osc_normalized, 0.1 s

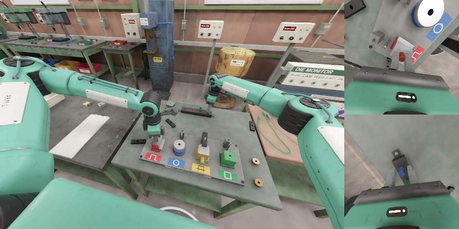R 759 -80 58, 0 1 -100, -97 24 1, 32. L 435 174 93, 0 0 -100, -93 -36 0, 15. Base. Camera 135 20 558, 71 17 -69, 24 -97 0

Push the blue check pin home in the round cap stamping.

[0.000, 0.001, 0.003, 0.000, 0.000, 0.000, 1.00, 0.000, 0.000, 0.000, 0.000, 0.000, 0.000, 0.99, 0.000, 0.000, 0.000]
